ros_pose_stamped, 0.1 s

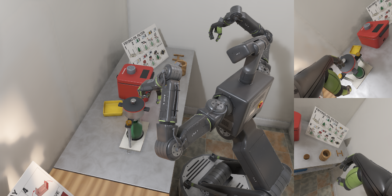R 401 -310 345, -1 0 -100, 99 -16 -1, 25, tips 15 27 124, 24 67 125, 6 67 125, -10 40 66, -21 39 59. L 282 399 324, 2 -1 -100, -97 -24 -2, 62, tips 14 -8 124, 23 -85 126, 6 -86 125, -10 -40 66, -22 -39 60. Base. Camera -319 1006 1049, 55 -53 -65, -70 -72 0
right_pose: {position: {x: 0.4014, y: -0.3105, z: 0.3445}, orientation: {x: -0.760, y: -0.649, z: 0.004, w: 0.003}}
right_gripper: {position: 0.0249}
right_thumb: {thumb_x: 0.0153, thumb_y: 0.0269, thumb_z: 0.1242}
right_index: {index_x: 0.0235, index_y: 0.0668, index_z: 0.1250}
right_middle: {middle_x: 0.0058, middle_y: 0.0666, middle_z: 0.1251}
right_ring: {ring_x: -0.0102, ring_y: 0.0402, ring_z: 0.0658}
right_little: {little_x: -0.0213, little_y: 0.0393, little_z: 0.0593}
left_pose: {position: {x: 0.2818, y: 0.3992, z: 0.3238}, orientation: {x: -0.788, y: 0.616, z: -0.012, w: 0.003}}
left_gripper: {position: 0.0622}
left_thumb: {thumb_x: 0.0144, thumb_y: -0.0081, thumb_z: 0.1242}
left_index: {index_x: 0.0234, index_y: -0.0852, index_z: 0.1256}
left_middle: {middle_x: 0.0062, middle_y: -0.0855, middle_z: 0.1254}
left_ring: {ring_x: -0.0099, ring_y: -0.0403, ring_z: 0.0663}
left_little: {little_x: -0.0218, little_y: -0.0388, little_z: 0.0598}
base: {forward: 0.0000, left: 0.0000, turn_left: 0.000}

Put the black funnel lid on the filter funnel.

right_pose: {position: {x: 0.4016, y: -0.3105, z: 0.3445}, orientation: {x: -0.761, y: -0.649, z: 0.005, w: 0.003}}
right_thumb: {thumb_x: 0.0155, thumb_y: 0.0260, thumb_z: 0.1243}
right_index: {index_x: 0.0233, index_y: 0.0670, index_z: 0.1251}
right_middle: {middle_x: 0.0056, middle_y: 0.0666, middle_z: 0.1247}
right_ring: {ring_x: -0.0103, ring_y: 0.0403, ring_z: 0.0656}
right_little: {little_x: -0.0209, little_y: 0.0394, little_z: 0.0595}
left_pose: {position: {x: 0.2510, y: 0.3912, z: 0.3292}, orientation: {x: -0.788, y: 0.616, z: -0.009, w: -0.001}}
left_gripper: {position: 0.0629}
left_thumb: {thumb_x: 0.0145, thumb_y: -0.0082, thumb_z: 0.1242}
left_index: {index_x: 0.0234, index_y: -0.0853, index_z: 0.1256}
left_middle: {middle_x: 0.0061, middle_y: -0.0865, middle_z: 0.1253}
left_little: {little_x: -0.0216, little_y: -0.0388, little_z: 0.0599}
